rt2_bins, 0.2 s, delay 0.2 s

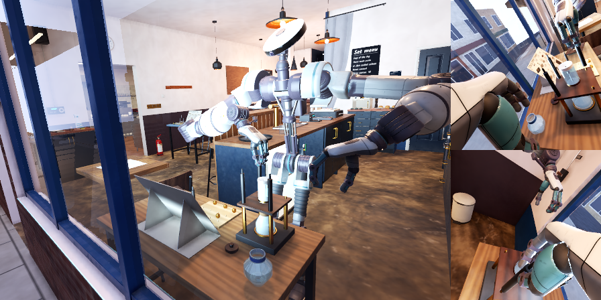R 436 84 1041, 2 5 -100, 35 94 5, 6, tips 22 45 152, 33 71 154, 8 71 154. L 562 432 1051, 13 -23 -96, -47 84 -26, 68, tips 21 -14 153, 34 -102 155, 9 -102 154. Base. Camera 1310 658 1338, -73 -65 -22, -65 76 -6

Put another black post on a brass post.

0 128 129 124 128 128 128 255 128 128 128 128 128 128 128 128 128 128 128 128 128 128 128 109 128 128 128 128 128 128 128 128 128 128 128 128
